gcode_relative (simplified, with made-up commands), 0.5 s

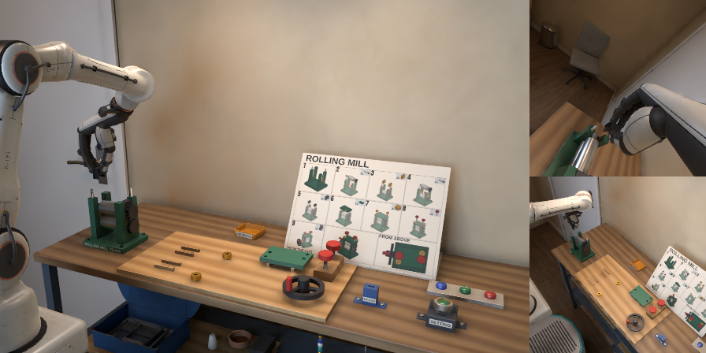R 568 198 234, 7 8 -99, 0 100 8, 13, tips 22 51 175, 33 85 177, 9 86 176, -15 61 79, -31 59 72. Base. Camera -478 -841 609, 87 42 -28, 43 -90 0

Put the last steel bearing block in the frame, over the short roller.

G91 G1 X-1.2 Y7.9 Z-12.5 A-0.4 B0.4 C0.5 S0.0
M100 (middle) -0.3 0.4 1.1
M100 (base) 0.0 0.4 0.0
